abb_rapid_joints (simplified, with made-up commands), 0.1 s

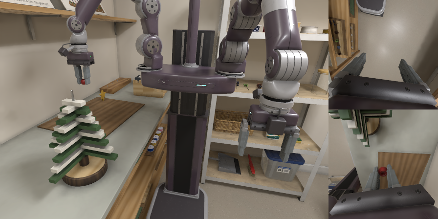R joints 53 1 29 114 -1 36 121, 243 -431 312, 0 -1 -100, 12 -99 1, 24. L joints 7 35 19 85 0 40 -7, 499 246 239, 0 0 -100, 0 100 0, 94. Torso joints 881. Base. Camera 957 77 531, -90 -19 -39, -21 98 2
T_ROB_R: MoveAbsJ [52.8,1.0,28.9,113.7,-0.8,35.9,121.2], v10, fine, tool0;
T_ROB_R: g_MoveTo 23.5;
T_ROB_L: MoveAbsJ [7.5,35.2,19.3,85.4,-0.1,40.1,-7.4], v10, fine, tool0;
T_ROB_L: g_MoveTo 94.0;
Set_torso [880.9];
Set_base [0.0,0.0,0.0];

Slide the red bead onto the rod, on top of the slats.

T_ROB_R: MoveAbsJ [43.9,2.7,25.6,109.3,0.4,42.2,129.2], v400, fine, tool0;
T_ROB_R: g_MoveTo 0.1;
T_ROB_L: MoveAbsJ [7.5,35.2,19.3,85.4,-0.1,40.2,-7.4], v10, fine, tool0;
Set_base [0.2,0.0,0.0];
